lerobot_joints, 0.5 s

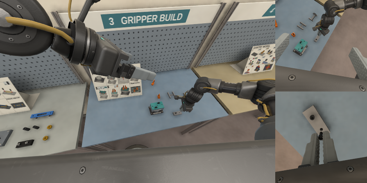R joints 69 54 -101 105 -65 -19 -122, 422 -375 934, 0 0 -100, 98 -19 0, 8. L joints 138 29 -87 144 -42 -5 -13, 335 -18 1449, 32 -74 -59, -88 -47 12, 110. Torso joints 925. Base. Camera 123 -5 1611, 59 -4 -80, -6 -100 0
{"right_j1.pos": 68.9, "right_j2.pos": 54.1, "right_j3.pos": -100.6, "right_j4.pos": 104.6, "right_j5.pos": -65.5, "right_j6.pos": -18.7, "right_j7.pos": -121.6, "right_grip.pos": 8, "left_j1.pos": 137.7, "left_j2.pos": 28.9, "left_j3.pos": -86.6, "left_j4.pos": 143.9, "left_j5.pos": -41.7, "left_j6.pos": -4.8, "left_j7.pos": -13.1, "left_grip.pos": 100, "t1.pos": 924.6, "forward.pos": 0.0, "left.pos": 0.0, "turn_left.pos": 0.0}

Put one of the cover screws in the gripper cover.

{"right_j1.pos": 80.0, "right_j2.pos": 43.3, "right_j3.pos": -105.0, "right_j4.pos": 109.4, "right_j5.pos": -71.5, "right_j6.pos": -14.0, "right_j7.pos": -124.7, "right_grip.pos": 0, "left_j1.pos": 137.9, "left_j2.pos": 28.9, "left_j3.pos": -86.5, "left_j4.pos": 143.8, "left_j5.pos": -41.7, "left_j6.pos": -4.6, "left_j7.pos": -13.0, "left_grip.pos": 100, "t1.pos": 923.8, "forward.pos": -0.1, "left.pos": 0.0, "turn_left.pos": 0.0}
